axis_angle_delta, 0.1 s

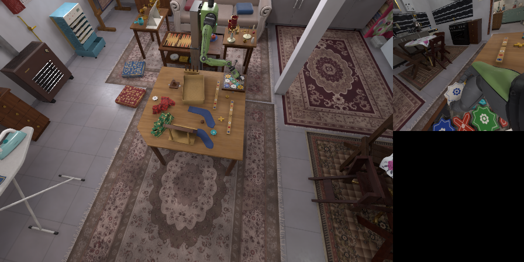R 516 -410 100, 64 25 -72, 34 -94 -3, 32, tips 15 15 124, 15 80 126, 6 45 63, -10 43 56. Base. Camera 388 -1963 1482, -14 47 -87, 97 23 -3

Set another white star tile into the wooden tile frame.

position: 0.5 0.4 -2.9; rotation: -0.16 -0.32 0.93 3.8; gripper: 1.7; thumb: 0.2 1.7 -0.2; index: 0.2 -1.8 -0.3; middle: 0.0 0.0 0.0; ring: 0.0 0.0 0.0
base: 0.0 0.0 0.0
